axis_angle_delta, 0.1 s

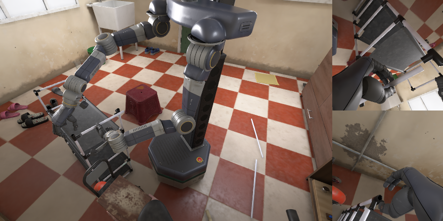R 659 29 783, 0 -2 -100, 93 37 0, 36, tips 15 22 125, 24 72 125, 6 72 125, -10 40 66, -22 39 59. L 532 4 739, 27 -94 18, 2 20 98, 7, tips 16 -34 124, 25 -55 125, 6 -57 125, -10 -43 56, -22 -42 51. Base. Camera 467 693 1392, -32 -67 -67, -90 43 1

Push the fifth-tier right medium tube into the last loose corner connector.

right position: 0.0 -0.1 -2.7; gripper: 3.6; thumb: 0.0 0.0 0.0; index: 0.0 0.0 0.0; middle: 0.0 0.0 0.1; ring: 0.0 0.0 -0.1; little: 0.1 0.0 -0.1
left position: 0.5 -0.8 -1.2; rotation: -0.14 0.75 -0.65 1.5; gripper: 0.0; thumb: 0.4 -1.9 -0.7; index: -0.3 1.1 -0.5; middle: -0.1 0.7 -0.3; ring: 0.0 0.0 0.0; little: 0.1 0.1 0.0
